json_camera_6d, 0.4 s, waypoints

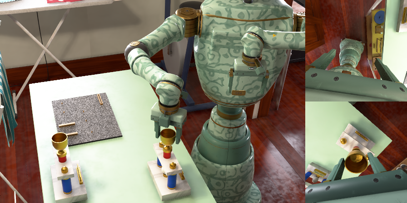R 53 122 1430, -1 81 59, 91 24 -32, 64. L 350 -44 1556, -1 82 58, -100 -4 3, 110. Base. Camera 1139, 1 -82 -58
{"right": {"position": [0.053, 0.122, 1.430], "rotation": [0.403, -0.533, 0.744, 0.915, 0.242, -0.323], "gripper": 0.064}, "left": {"position": [0.350, -0.044, 1.556], "rotation": [-0.049, 0.576, -0.816, -0.999, -0.040, 0.031], "gripper": 0.110}, "base": [0.000, 0.000, 0.000]}

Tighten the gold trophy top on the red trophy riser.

{"right": {"position": [0.054, 0.123, 1.430], "rotation": [-0.436, -0.529, 0.728, 0.900, -0.244, 0.362], "gripper": 0.064}, "left": {"position": [0.350, -0.044, 1.556], "rotation": [-0.049, 0.575, -0.817, -0.999, -0.040, 0.031], "gripper": 0.110}, "base": [0.000, 0.000, 0.000]}
